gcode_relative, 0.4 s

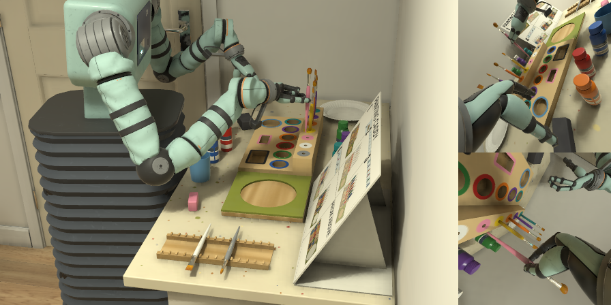R 520 -45 192, 96 7 -28, -6 100 3, 0, tips 13 31 105, 14 49 105, 5 37 56. L 351 187 120, 0 0 -100, -77 63 0, 80, tips 12 7 104, 18 -85 105, 3 -85 105. Base. Camera 425 -1572 780, -7 90 -44, 100 6 -3

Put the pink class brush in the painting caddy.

T1 G91 G1 X4.7 Y15.2 Z-9.3 A-1.3 B-1.1 C1.3 S0.0
T2 G91 G1 X0.2 Y0.4 Z-0.1 A0.0 B0.0 C0.0 S79.2
